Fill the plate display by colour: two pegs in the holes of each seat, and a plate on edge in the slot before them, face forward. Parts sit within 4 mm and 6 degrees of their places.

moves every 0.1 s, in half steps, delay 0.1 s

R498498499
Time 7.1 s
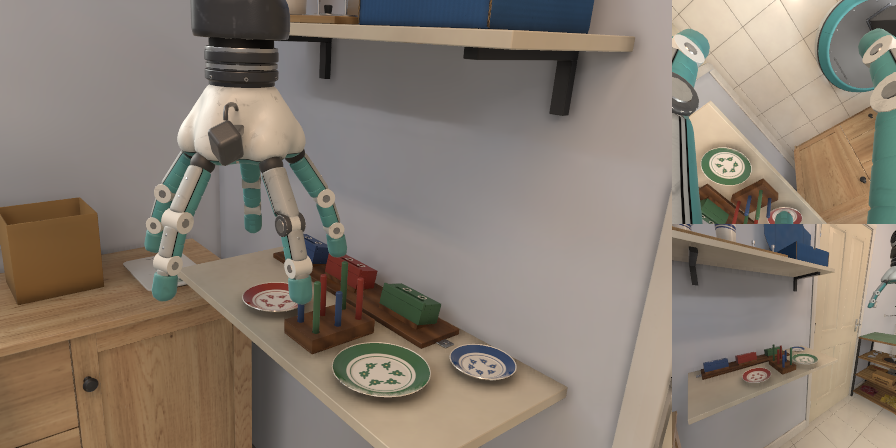C519 R484551371500600500437500578158t500410647i585472647m553573647r447573647l415472647e396437382

R497498505500502500500t500504500i496501500m498497500r502497500l504501500
R496494514500506500500t500507500i493502500m496494500r504494500l507502500
R495490532500514500500t500510500i491503500m494492500r506492500l509503500
R493484551500522500500t500510500i491503500m494492500r506492500l509503500
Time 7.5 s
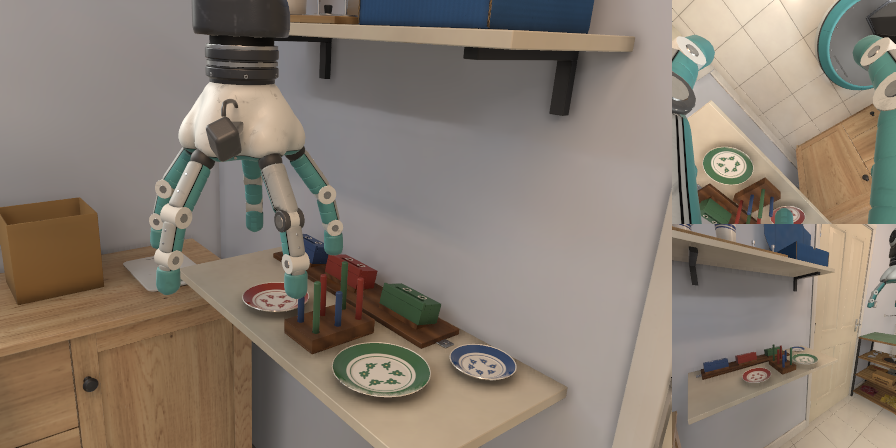C519 R484550372500600500439500579156t500414647i581473647m550569647r450569647l419473647e396437382

R492480568500528500500t500508500i490503500m494492500r506492500l510503500
R491476578500532500500t500506500i490503500m494492500r506492500l510503500
R490476583500536500500t500505500i490504500m494491500r506491500l510504500
R490476583501536498500t500506500i490504500m494491500r506491500l510504500
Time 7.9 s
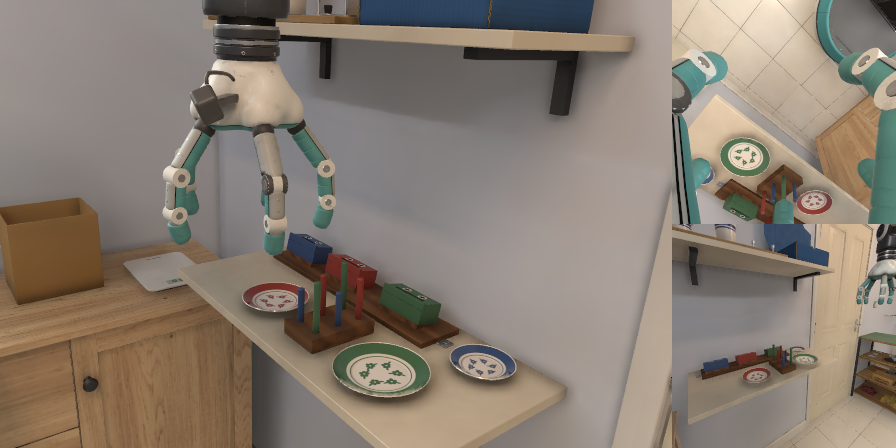C519 R483546388500600499459501591128t500426647i568478647m542558647r458558647l432478647e393436386

R491476581503536499500t500507500i490504500m494491500r506491500l510504500
R490476580502536501500t500507500i490503500m493491500r507491500l510503500
R491476581502536501500t500508500i489503500m493491500r507491500l511503500
R491476581500536500500t500508500i489503500m493491500r507491500l511503500
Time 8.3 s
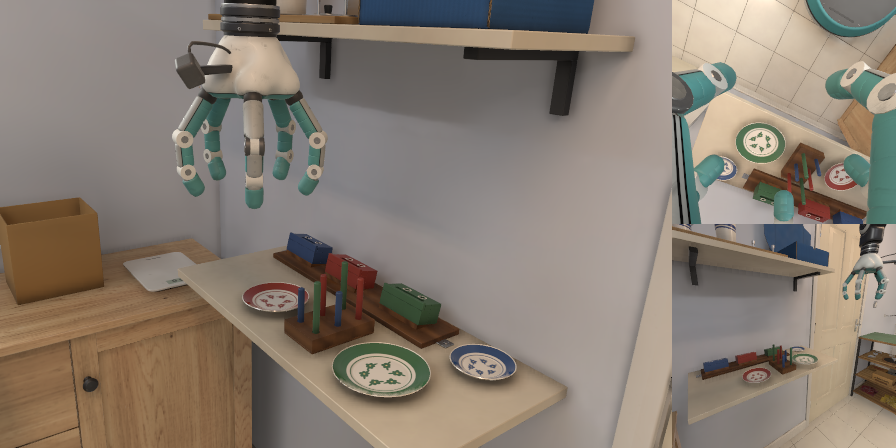C519 R481541406500600499484501599105t500435647i556482647m534547647r466547647l444482647e390435389

R492476577500534500500t500509500i489504500m493491500r507491500l511504500
R491478569502530501500t500508500i489504500m493491500r507491500l511504500
R494482553503522499500t500509500i489504500m493490500r507490500l511504500
R497490533503516499500t500510500i489503500m493490500r507490500l511504500
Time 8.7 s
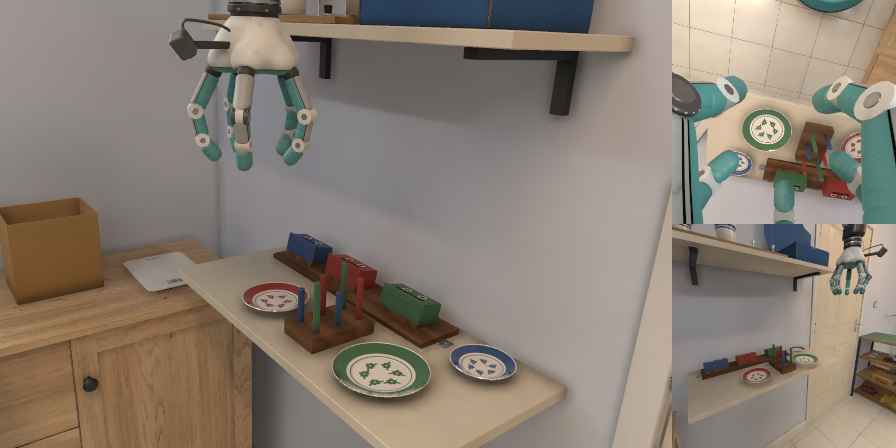C519 R480536422500600499508501600080t500445647i543486647m526536647r474536647l457486647e390436393

R497494517t500511500i489503500m493490500r507490500l511503500
R497496505500502500500t500511499i488504499m493491499r507491499l511503499
Rt500511499i488504499m493491499r507491499l512503499
Rt500511500i492503500m497495500r503495500l510503500
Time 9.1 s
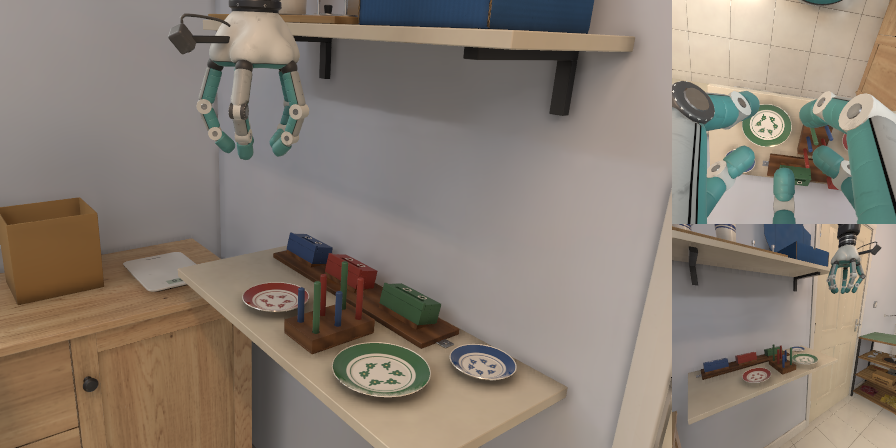C519 R479535426500600500513500599052t500459647i529490647m518525647r482525647l470490647e390436394

Rt500511500m497496500r503496500l505502500
Rt500511500i496501500m497496500r503496500l504502500
Rt500511500
R497498493t500506497i488504495m493491495r507491495l512504495
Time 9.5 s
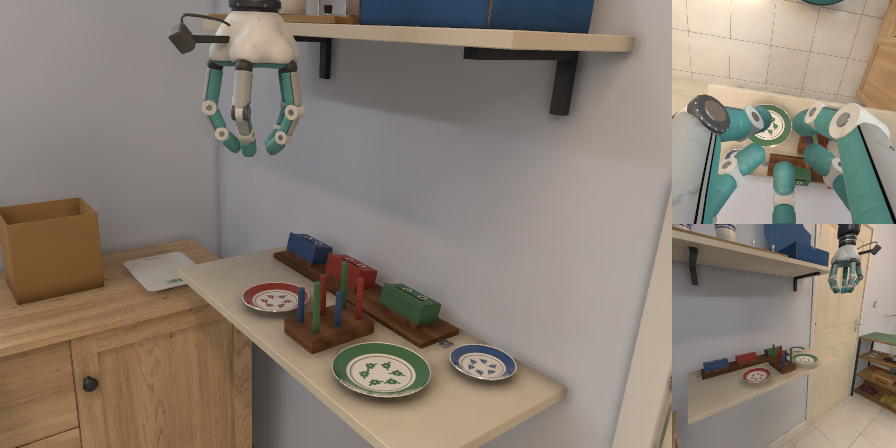C519 R479535426500600500513500599036t500471647i523493647m514520647r486520647l477493647e390436394

Rt500501500i499500500m499499500r501499500l501500500
Rt500501501m501501501r499501501
Rt500506498i494502497m496495497r504495497l506502497
Rt500500501i502499501m501501501r499501501l498499501
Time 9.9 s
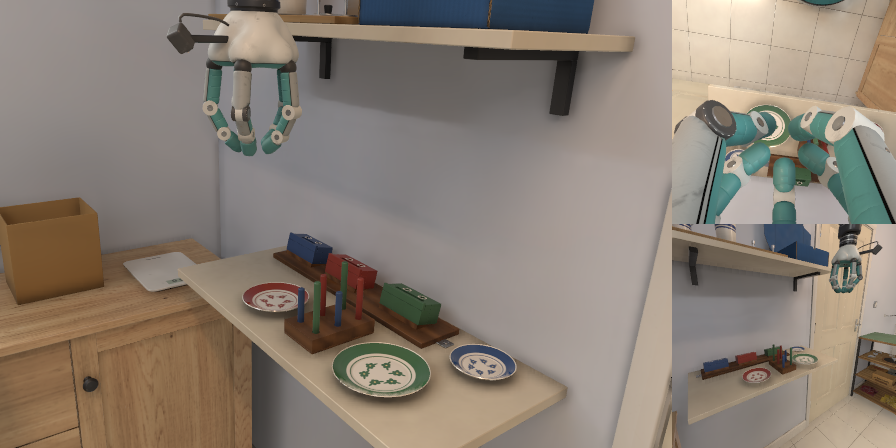C519 R479535425500600500513500599026t500477646i519494646m512517646r488517646l481494646e389436394

Rt500501499i499501499m499499499r501499499l501500499
R499504497t500498501i505499502m503504502r497504502l495498502
R499514497i503499501e502516501
R499524497t500499501e500528500
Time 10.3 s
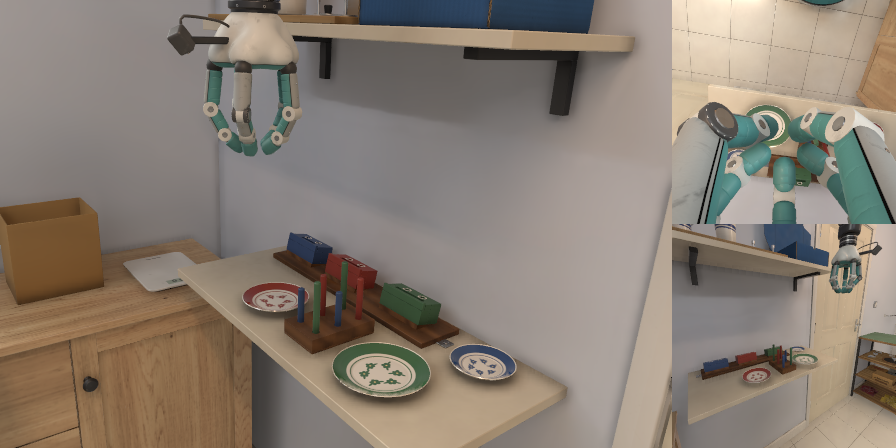C519 R479536425500600500513500599023t500479646i518494645m511515645r489515645l482494645e390436394

R498532499e498538499
R498538499e500540500
R498548496e502542501
R498550496e504542500
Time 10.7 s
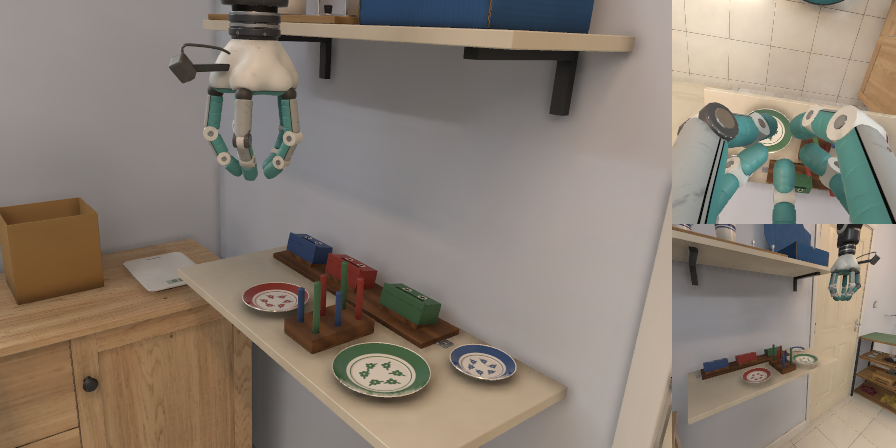C519 R479544425500600500513500599027t500478647i520493646m512517646r488517646l480493646e390443394

R499546497e502542501
R498540499e500542500
R498538499e500542500
R499540497e500542500
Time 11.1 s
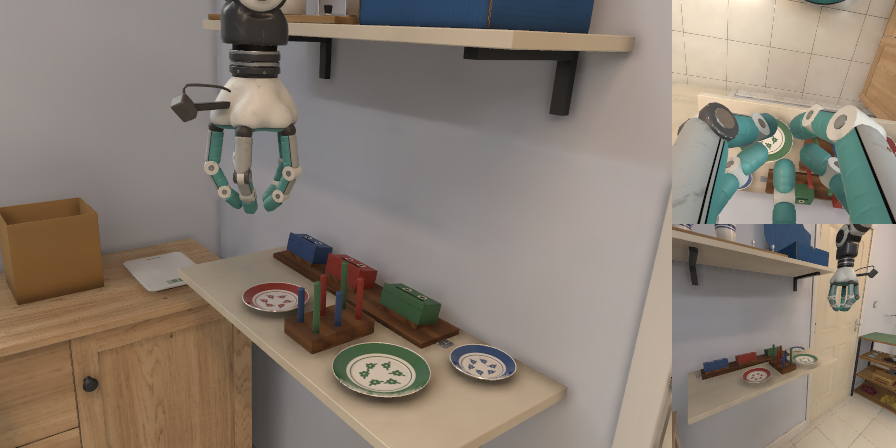C519 R479554425500600500513500599027t500478647i520493646m512517646r488517646l480493646e390452394

R499538497e500542500
R499540497e500542500
R498538499e498542499
R497540498e500542500
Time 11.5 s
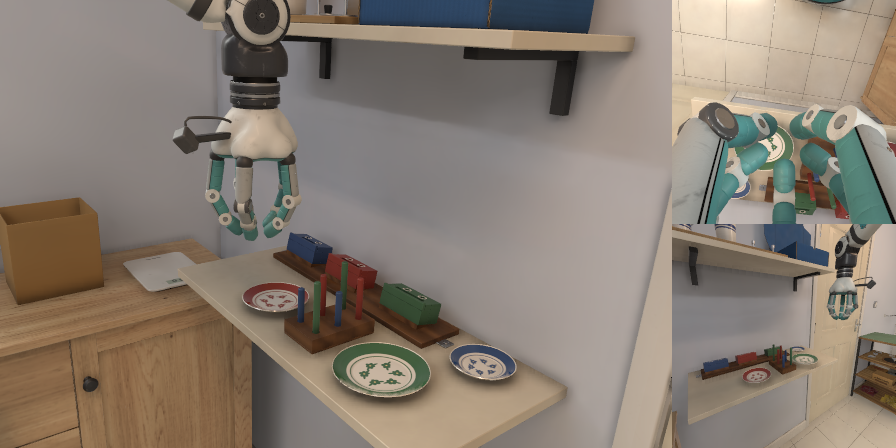C519 R479563425500600500513500599027t500478647i520493646m512517646r488517646l480493646e390461394

R498538496e500542500
R499540497e500542500
R499542497e500542500
R498540499e500542500
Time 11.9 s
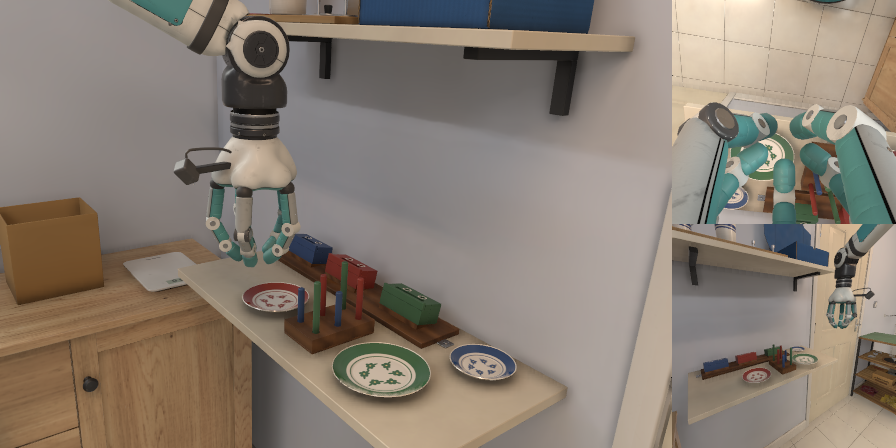C519 R479572425500600500513500599027t500478647i520493646m512517646r488517646l480493646e390470394

R499538497e500542500
R499538497e500542500
R498540496e500542500
R497540498e500542500
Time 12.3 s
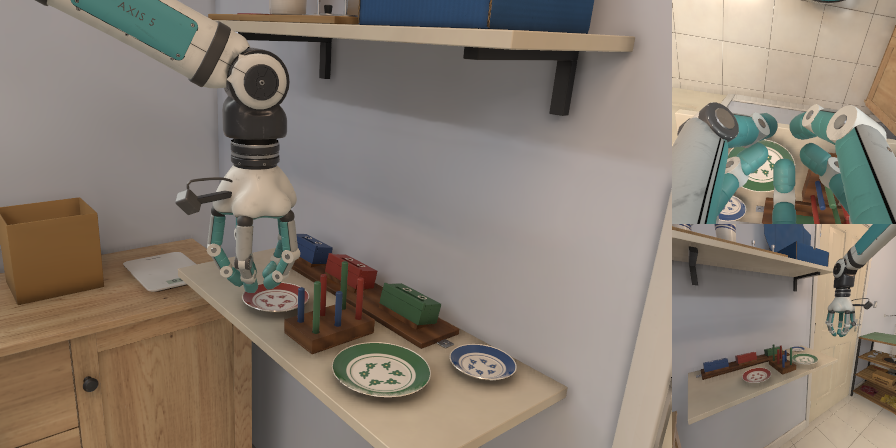C519 R479581425500600500513500599027t500478647i520493646m512517646r488517646l480493646e390479394

R498540499e500542500
R498540499e500542500
R499540497e500542500
R499534497e498542499
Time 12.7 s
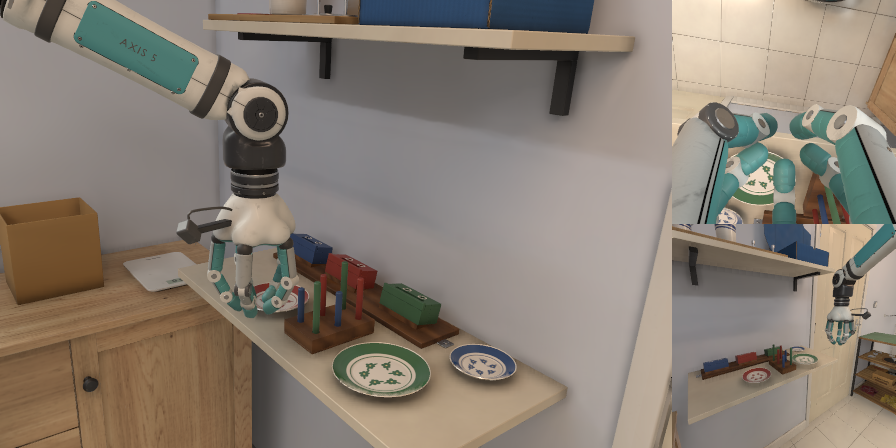C519 R479590425500600500513500599027t500478647i520493646m512517646r488517646l480493646e390488394

R499526497e497540498
R498516499e498526499
Re500510500
hold
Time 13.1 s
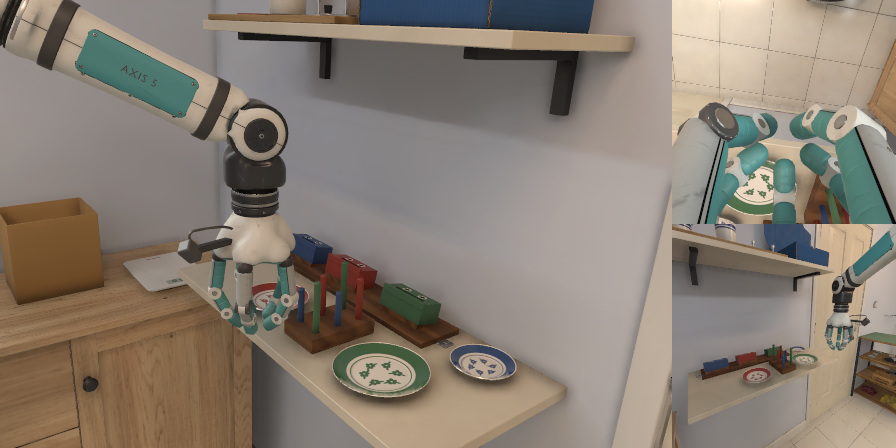C519 R479595425500600500513500599027t500478647i520493646m512517646r488517646l480493646e390496394

hold
hold
B504501500
B513503500
B523506500
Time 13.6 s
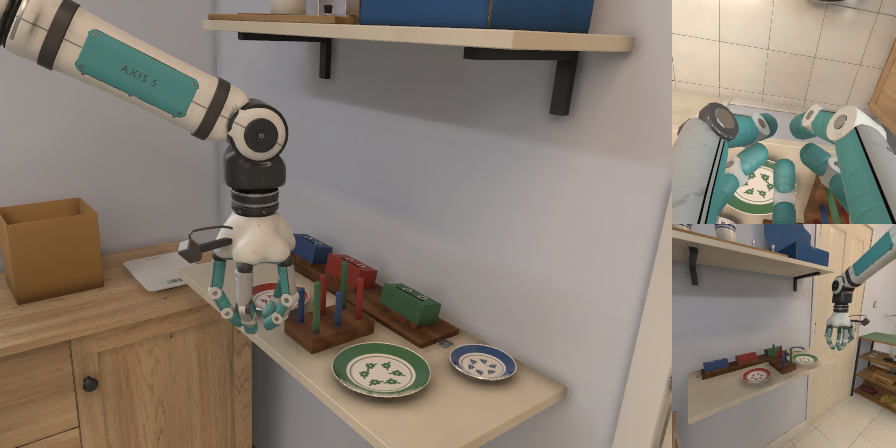C519 R480595426500600500513500599027t500478647i520493646m512517646r488517646l480493646e390496394

B532509499
B540511499
B546513499
B550514500
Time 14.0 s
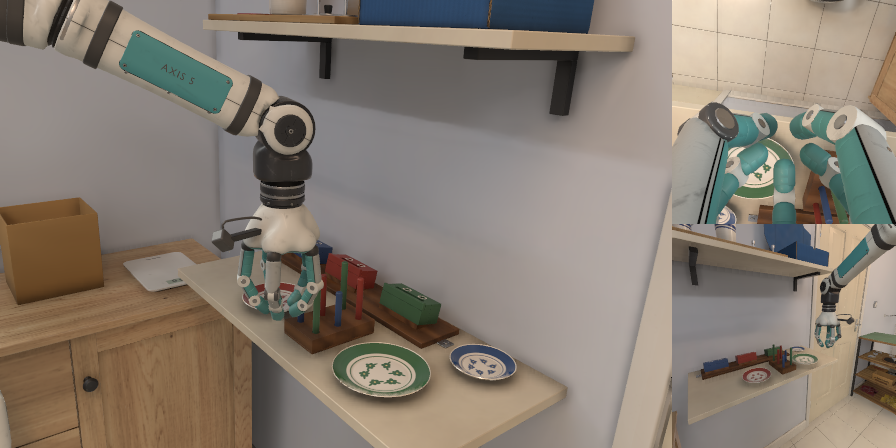C519 R489595438500600500513500599027t500478647i520493646m512517646r488517646l480493646e398496404

B552514499
B552514499
R499500497 B550514499
B546513500
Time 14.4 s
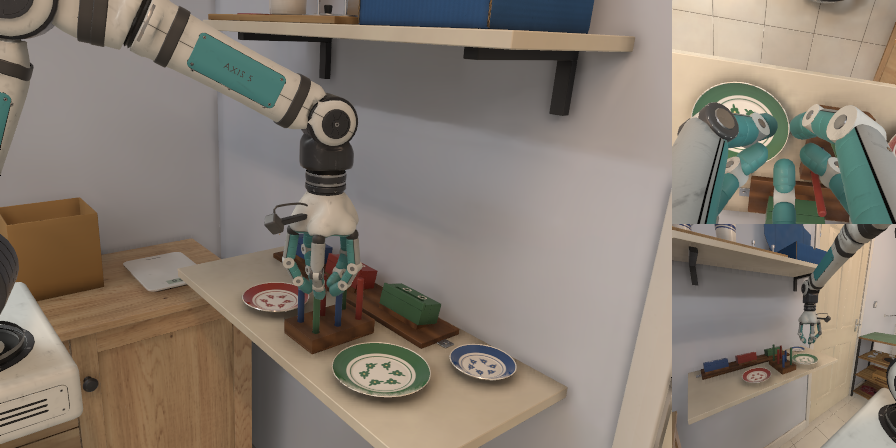C519 R503595456500600500514500599027t500478647i520493646m512517646r488517646l480493646e411496423

B541511499
B533509499
B525506500
B515504500
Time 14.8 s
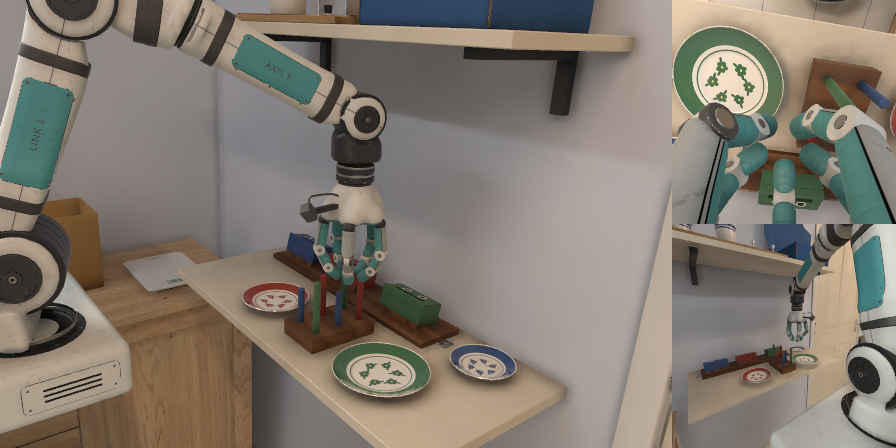C519 R513596470500600499514501599027t500478647i520493646m512517646r488517646l480493646e422495437

hold
hold
hold
hold
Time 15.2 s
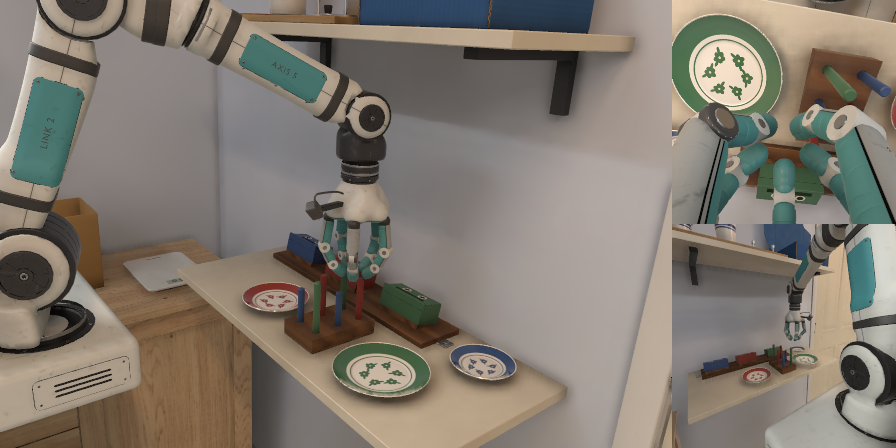C519 R514595471500600500514500599027t500478647i520493646m512517646r488517646l480493646e424495441

hold
hold
hold
hold
R494500506
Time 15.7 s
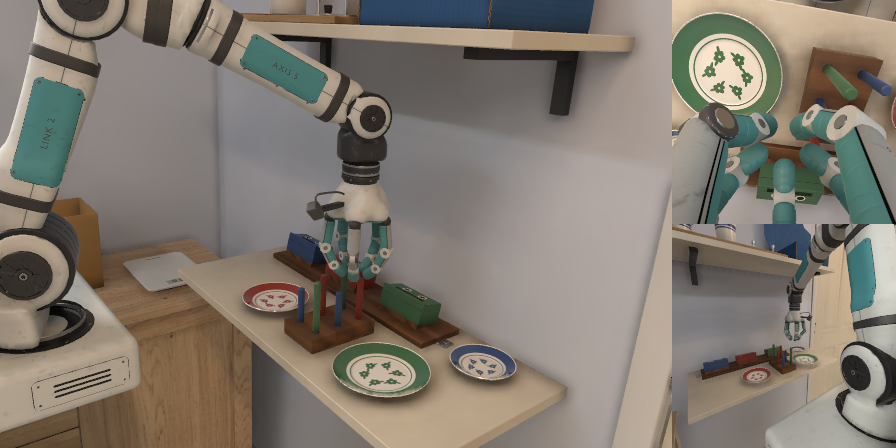C519 R514595472500600500514500599027t500478647i520493646m512517646r488517646l480493646e424496441

R489500519
R484502539
R481504556
R480506572
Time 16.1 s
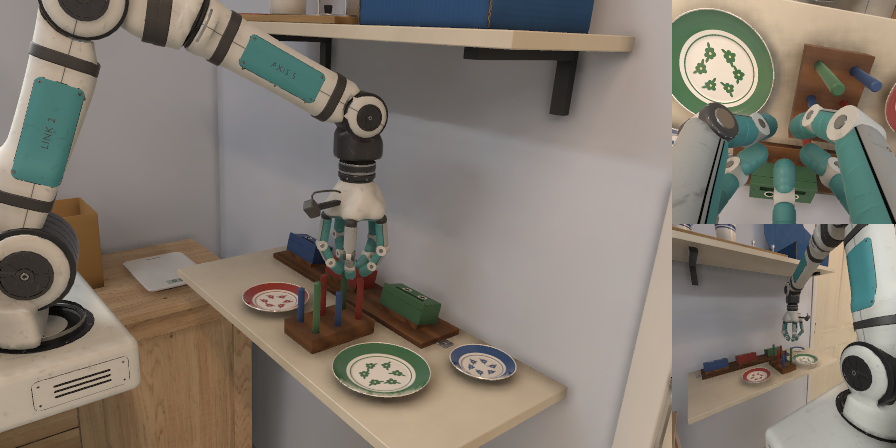C519 R512596476500600500514500599027t500478647i520493646m512517646r488517646l480493646e424496442

R484506581
R493506579
R500504567
R503502546
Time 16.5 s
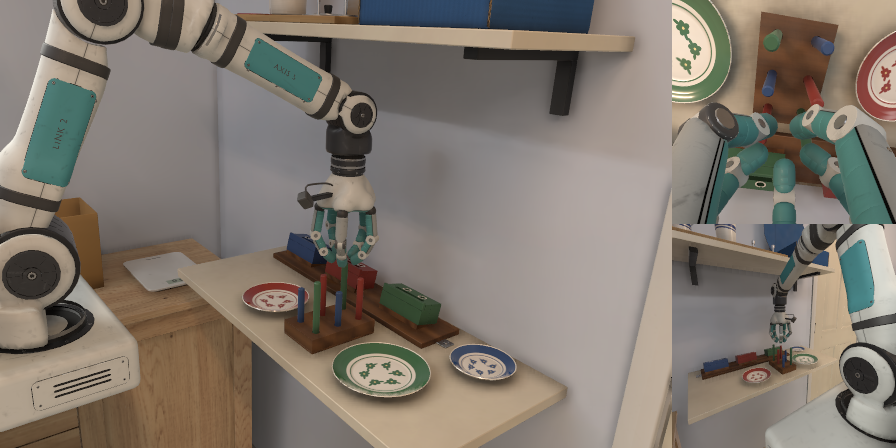C519 R509597493500600499514501599027t500478647i520493646m512517646r488517646l480493646e427497447

R504502525
R501500510
hold
hold
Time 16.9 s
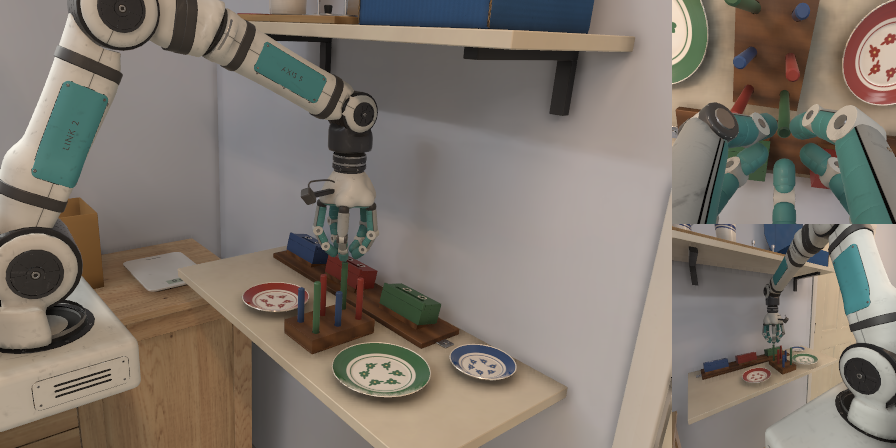C519 R510598500500600499514501599027t500478647i520493646m512517646r488517646l480493646e429499450

hold
R501506498502500501500
R501518498
R500536496
R498548496
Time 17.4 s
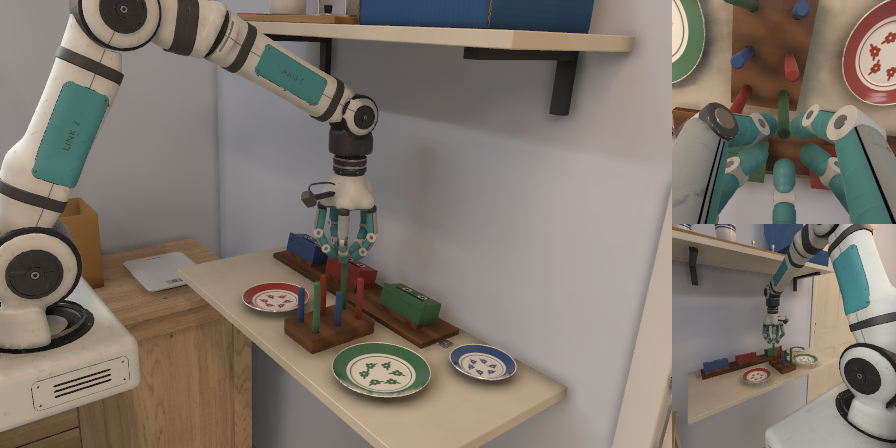C519 R510600500500600500514500599027t500478647i520493646m512517646r488517646l480493646e430499451

R499556497
R499554497
R499540497501500498500
R499526497
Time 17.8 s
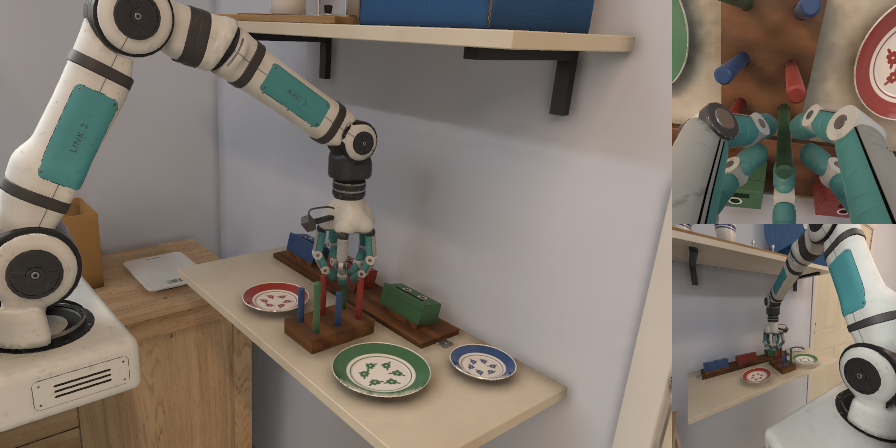C519 R510611500500600500514500599027t500478647i520493646m512517646r488517646l480493646e434501453

hold
R499502497
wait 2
Rt500504500i498501500m499498500r501498500l502501500
Rt500505500i496501500m498497500r502497500l504502500
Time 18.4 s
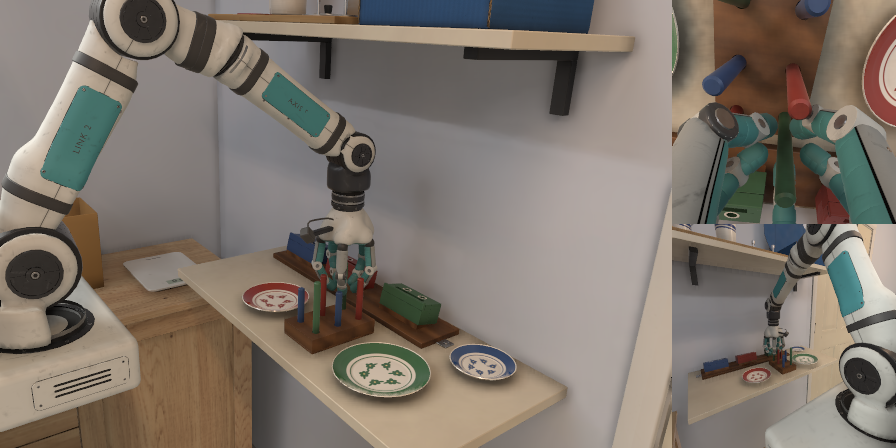C519 R510615500500600500514500599027t500478647i520493646m512517646r488517646l480493646e435501453

Rt500505500m498496500r502496500
Rt500505500i496501500m498496500r502496500l504501500
Rt500505500i496501500m497496500r503496500l504501500
Rt500505500i496502500l504501500
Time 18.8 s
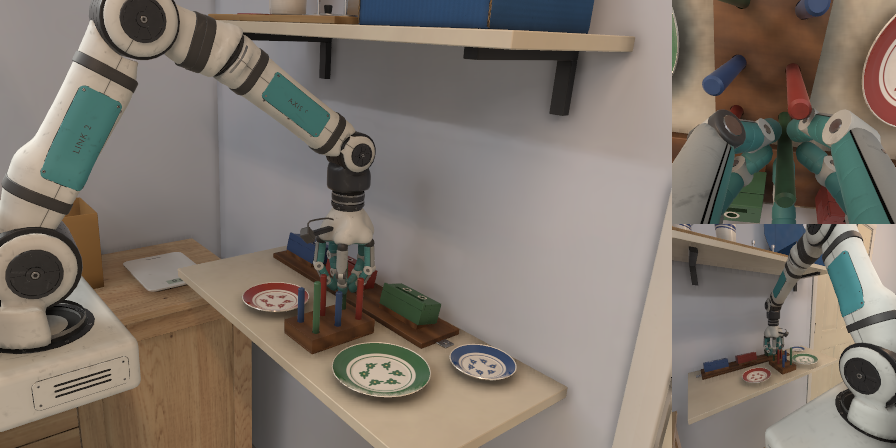C519 R510615500500600500514500599018t500484647i517494646m510514646r490514646l484495646e435501453

Rt500505500i496502500m497496500r503496500l505501500
Rt500505500i496502500m497496500r503496500l505502500
Rt500500499i495501500m499500500r502498500l505502500
Rt500500499i495501499m500500499r500500499l506502499
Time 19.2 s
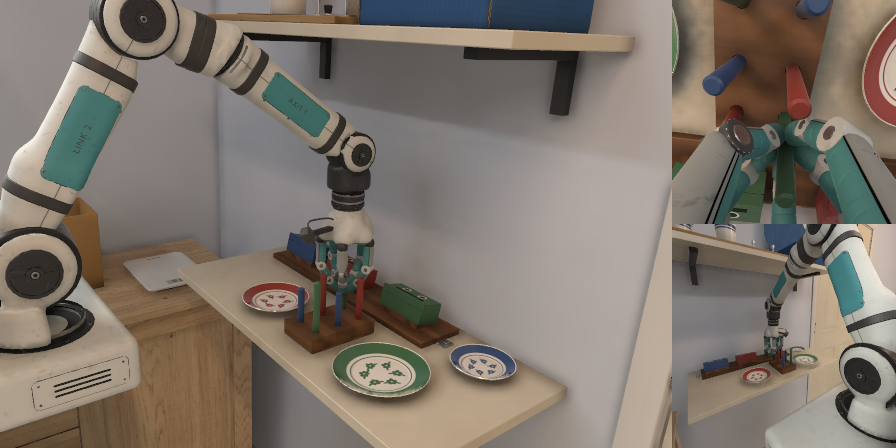C519 R510615500500600500514500599010t500489648i513496647m508511647r492511647l488496647e435501453

Rt500505497i496501497m497495497r503495497l505501497
Rt500509496i491503494m494491494r506491494l509503493
Rt500511495i487504492m491487492r509488492l513504491
Rm491488492
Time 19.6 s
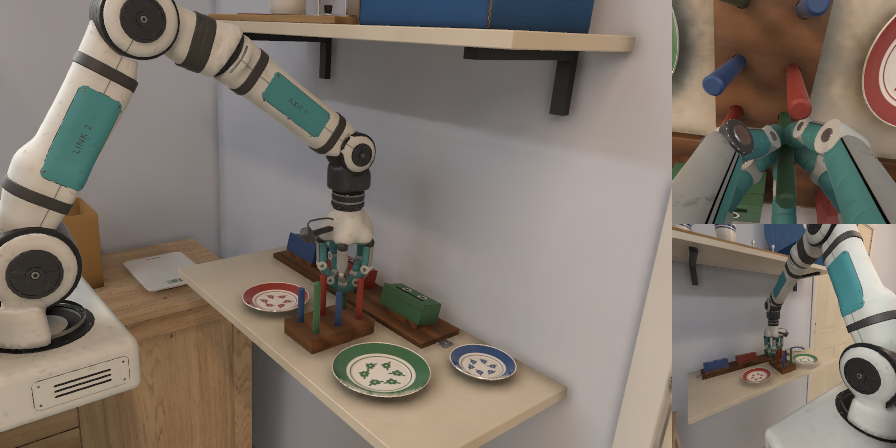C519 R510615500500600500514500599008t500490647i511497647m508511647r493510647l489497647e435501453

R498492499
R498480499
R501460498l512504493
R504438498500498500500
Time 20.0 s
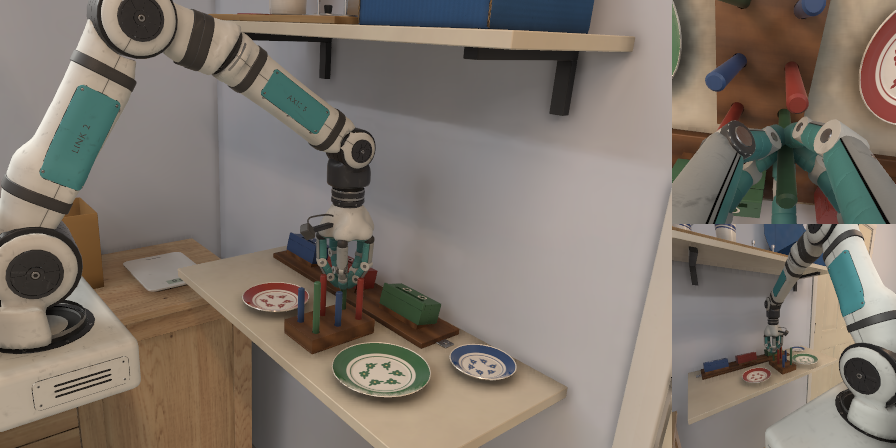C519 R510613500500600500514500599007t500490647i511497647m507510647r493510647l490497646e434501453

R516430496501492498500
R541436494501482498500
R563456491501472498500
R578480490502466497500
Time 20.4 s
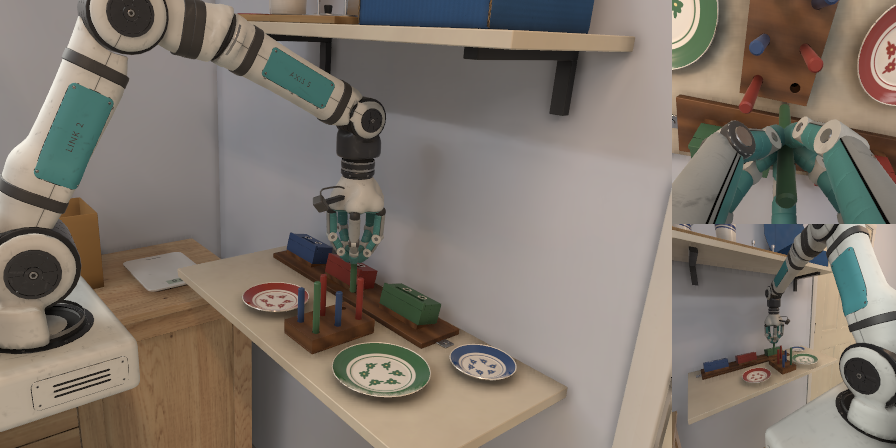C519 R516599500501600501505499600007t500490647i511497647m507510647r493510647l490497647e432500451

R582494491503464495500
R584498492503464495500
R582500495501466494500
R580506503501472494500
